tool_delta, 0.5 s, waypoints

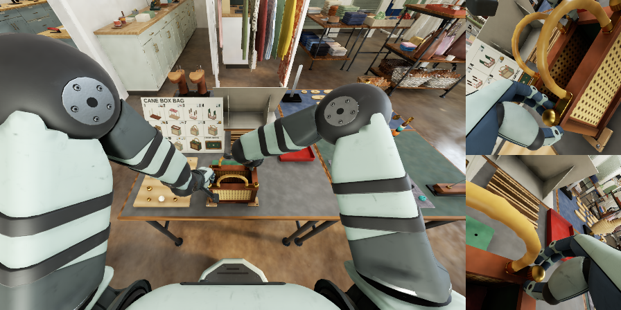R 89 536 383, 1 100 -1, 48 0 88, 25, tips 13 21 104, 20 58 105, 5 58 106, -9 34 54. L -94 536 292, 0 100 0, -24 0 -97, 25, tips 13 -20 104, 20 -58 105, 5 -59 106, -9 -34 55. Base. Head 0 50. Camera 679, 0 77 64, 100 0 0

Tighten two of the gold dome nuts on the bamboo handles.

R501499500500500460501t499500500i500500500m500501500r500500500 L499500501500500461500t499500501i500500500m500500500r500500500 B500500500 E501500
